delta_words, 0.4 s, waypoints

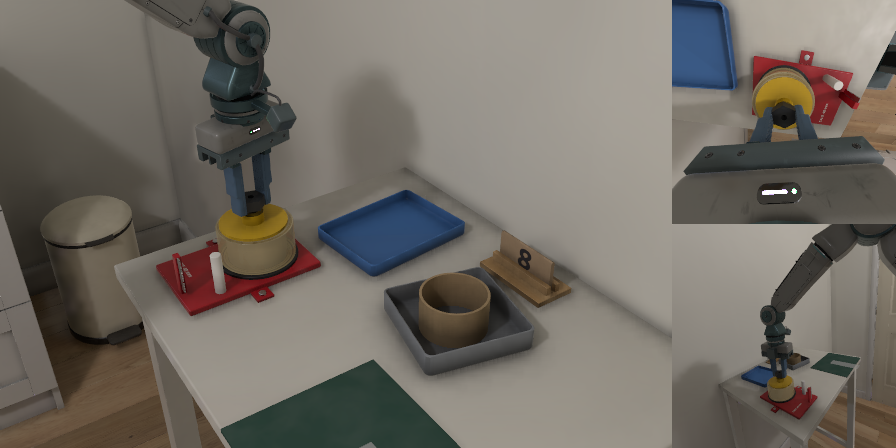R -133 498 873, 0 100 0, -70 0 -71, 30. Base. Camera 1457, -2 53 85, 100 4 0

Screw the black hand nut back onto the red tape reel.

R left 1 up 1 tipnear 1 cw 50 close 10 B500500500
